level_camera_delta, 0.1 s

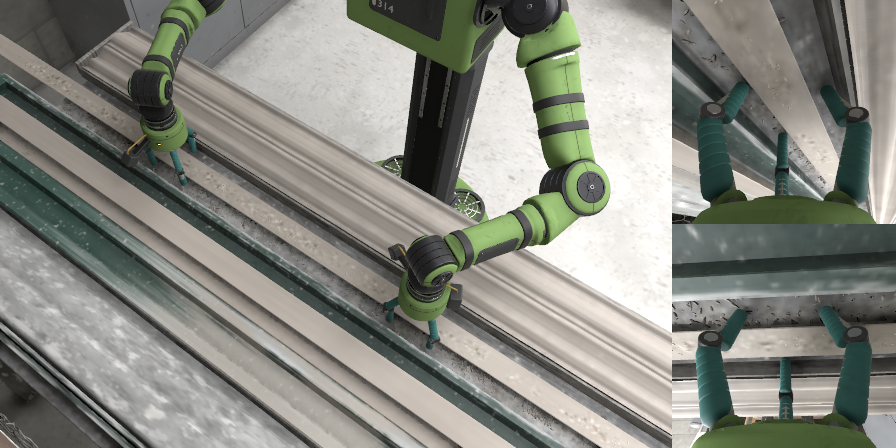R -349 1115 849, 0 100 0, -99 0 12, 88. L 137 1114 487, 0 100 0, 60 0 80, 87. Camera 1123, -1 85 53, 100 1 0

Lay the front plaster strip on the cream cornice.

R500500500500499500476 L500500500500500500473
